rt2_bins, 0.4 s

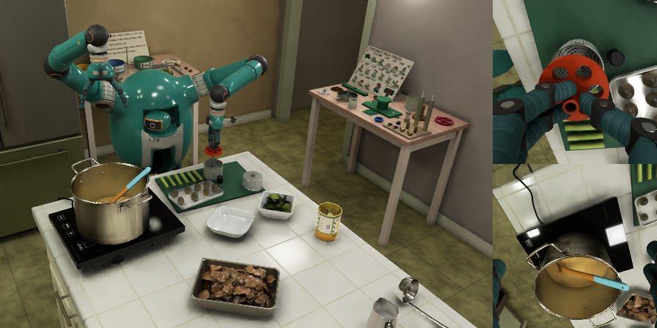R 442 -309 422, 11 -3 -99, 18 98 0, 126, tips 0 -75 146, 12 74 147, -12 74 147. L 410 132 162, -7 -3 -100, 98 -20 -6, 2, tips 0 11 144, 12 -7 146, -12 -9 147. Base. Camera 2062 -615 1115, -76 42 -50, 45 89 6

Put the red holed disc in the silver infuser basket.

0 128 128 128 128 128 128 0 128 128 128 128 128 128 128 128 128 128 127 96 126 128 128 255 128 128 128 128 128 128 128 128 128 128 128 128
